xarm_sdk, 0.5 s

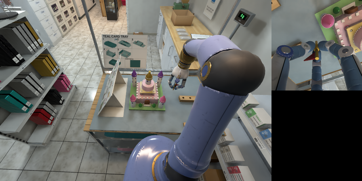R 480 -74 253, -5 5 -100, 83 56 -2, 6, tips 0 -12 146, 10 6 147, -9 5 146. Base. Camera 17 153 757, 64 2 -77, 3 -100 0
arm.set_servo_cartesian([480.4, -73.6, 252.9, -179.1, -4.0, 123.8])
arm.set_gripper_position(38)
arm.move_thumb(0.0, -11.9, 146.0)
arm.move_index(9.9, 5.7, 146.6)
arm.move_middle(-9.0, 5.0, 146.0)
base.move(0.0, 0.0, 0.0)

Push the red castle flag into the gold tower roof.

arm.set_servo_cartesian([539.1, 17.4, 314.1, -180.0, -1.8, 120.9])
arm.set_gripper_position(0)
arm.move_thumb(0.0, -1.0, 140.2)
arm.move_index(-4.0, -3.3, 137.8)
arm.move_middle(3.0, -2.8, 138.1)
base.move(0.0, 0.1, 0.0)
